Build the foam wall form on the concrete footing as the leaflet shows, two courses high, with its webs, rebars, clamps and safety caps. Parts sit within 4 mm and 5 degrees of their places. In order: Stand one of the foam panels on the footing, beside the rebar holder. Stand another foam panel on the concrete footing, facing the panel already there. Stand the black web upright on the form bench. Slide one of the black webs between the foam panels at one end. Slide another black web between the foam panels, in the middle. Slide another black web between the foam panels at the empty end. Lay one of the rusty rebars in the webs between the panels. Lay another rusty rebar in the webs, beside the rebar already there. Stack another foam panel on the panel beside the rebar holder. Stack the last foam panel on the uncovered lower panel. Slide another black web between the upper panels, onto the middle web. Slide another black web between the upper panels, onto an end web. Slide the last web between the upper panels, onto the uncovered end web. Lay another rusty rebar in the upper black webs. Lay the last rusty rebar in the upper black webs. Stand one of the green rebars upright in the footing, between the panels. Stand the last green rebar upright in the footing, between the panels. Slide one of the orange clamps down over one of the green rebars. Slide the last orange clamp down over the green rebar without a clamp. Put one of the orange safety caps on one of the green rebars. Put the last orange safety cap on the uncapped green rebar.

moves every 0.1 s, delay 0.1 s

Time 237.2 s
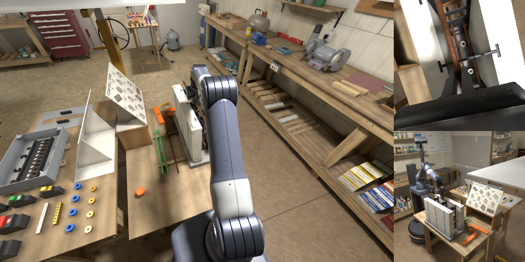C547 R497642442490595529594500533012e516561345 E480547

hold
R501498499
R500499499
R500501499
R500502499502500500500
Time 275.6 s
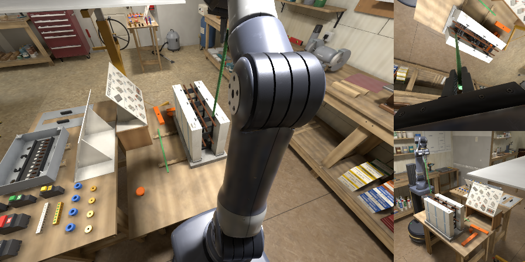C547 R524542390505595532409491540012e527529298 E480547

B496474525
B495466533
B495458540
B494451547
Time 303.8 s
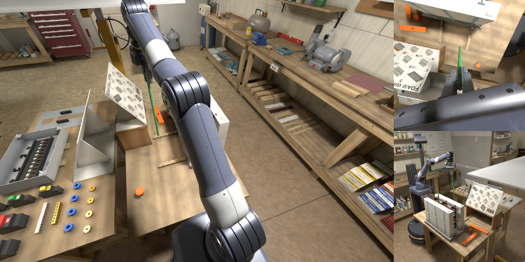C547 R451581399492600504569509428012e497550327 E480547

R508475486500512505500
R506481489500508503500
R504488493500504502500
R503493497500502501500
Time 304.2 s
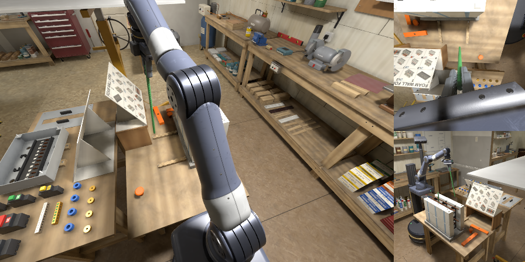C547 R454573395488599505558512420012e501545323 E480547

R502496498
hold
hold
R501498499500500501500
B499497503
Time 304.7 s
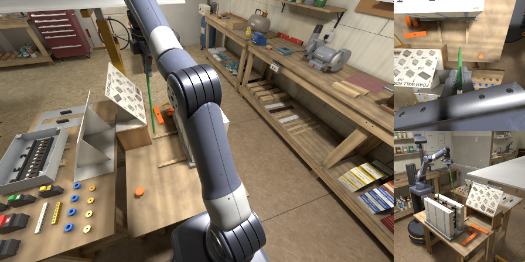C547 R454573395487599505558512419012e501545323 E480547

B498492509
B497486516
B495480523
B494475529
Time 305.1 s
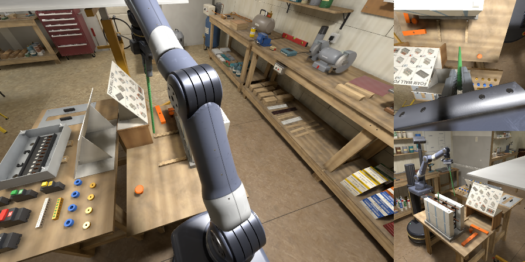C547 R454573395487599505558512419012e501545323 E480547

B493470535
B492464541
B490459548
B489454553
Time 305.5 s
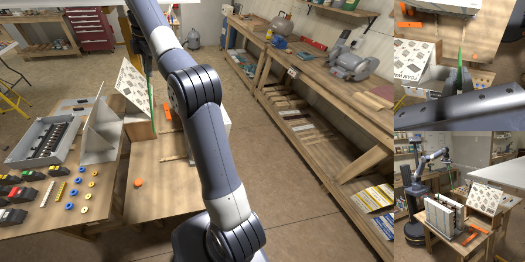C547 R454573395487599505558512419012e501545323 E480547

B489450557
B489446562
B488442567
B488439571
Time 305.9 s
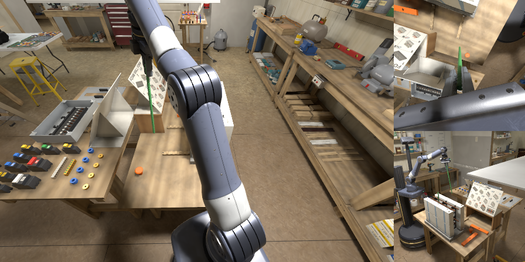C547 R454573395487599505558512419012e501545323 E480547

B488437574
B487435576
B486432578
B486429581
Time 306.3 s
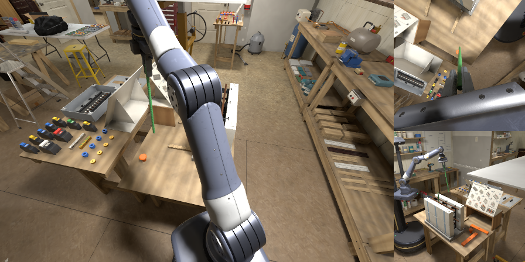C547 R454573395487599505558512419012e501545323 E480547

B486429582
B487430581
B487428583
B486429581
